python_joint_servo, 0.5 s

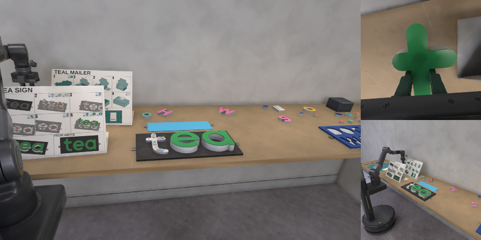R joints -19 55 44 0 82 25, 719 156 134, 0 0 -100, -11 -99 0, 29. Torso joints 439. Base. Camera -532 -392 586, 88 -20 -44, -19 -98 6
arm.servo_j([-0.329, 0.953, 0.761, -0.003, 1.423, 0.442])
arm.gripper.move(0.029)
torso.move(0.439)
base.move(0.000, 0.000, 0.000)

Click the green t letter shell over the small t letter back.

arm.servo_j([-0.347, 0.729, 0.771, 0.001, 1.643, 0.442])
arm.gripper.move(0.001)
